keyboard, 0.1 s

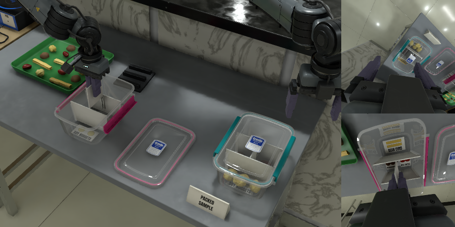R -231 856 1011, -2 100 -4, 87 0 -49, 6. L 334 678 728, 0 100 0, -100 0 8, 94. Base. Camera 1778, 0 69 73, 100 -1 0

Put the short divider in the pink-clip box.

R> a1 f3 s1 x6
